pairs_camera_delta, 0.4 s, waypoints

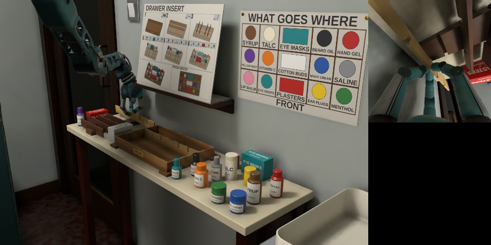R -229 -45 1682, -8 80 59, -94 -26 23, 0, tips 0 -6 151, 11 6 152, -6 3 152. Base. Camera 1335, -1 -95 -31

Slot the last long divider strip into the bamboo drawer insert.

position x=-19 y=-22 z=-40 rotation rx=+2.1 ry=+4.0 rz=-6.7 grip=+16 thumb thumb_x=+0 thumb_y=+18 thumb_z=-12 index index_x=-26 index_y=-14 index_z=-18 middle middle_x=+24 middle_y=-14 middle_z=-19 | base forward=+0 left=+0 turn_left=+0.0
